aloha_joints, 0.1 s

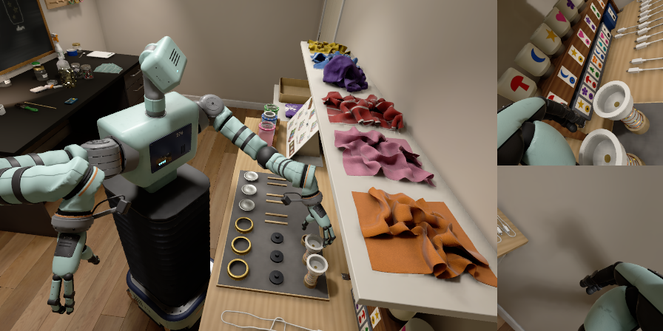R joints 113 117 -84 128 -146 126 -136, 359 -461 321, 0 0 -100, 50 -87 0, 81, tips 13 -10 103, 18 89 104, 3 90 105. L joints 66 20 -25 75 61 -105 61, 643 84 154, -1 0 -100, -99 16 1, 71, tips 13 2 104, 20 -81 106, 5 -81 106. Torso joints 253. Base. Camera 759 -533 852, -42 67 -61, 81 58 7
[1.160, 0.354, -0.432, 1.313, 1.063, -1.828, 1.064, 0.87, 0.013, 0.002, 0.104, 0.020, -0.081, 0.106, 0.005, -0.081, 0.106, 1.965, 2.043, -1.464, 2.226, -2.540, 2.194, -2.374, 1.00, 0.013, -0.010, 0.103, 0.018, 0.089, 0.104, 0.003, 0.090, 0.105, 0.253, 0.000, 0.000, 0.000]

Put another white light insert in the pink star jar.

[1.305, 0.241, -0.485, 1.007, 0.957, -1.617, 0.962, 0.88, 0.012, 0.003, 0.104, 0.020, -0.081, 0.106, 0.005, -0.082, 0.106, 1.965, 2.044, -1.464, 2.227, -2.539, 2.194, -2.375, 1.00, 0.013, -0.010, 0.103, 0.018, 0.089, 0.104, 0.003, 0.090, 0.105, 0.253, 0.000, 0.000, 0.000]
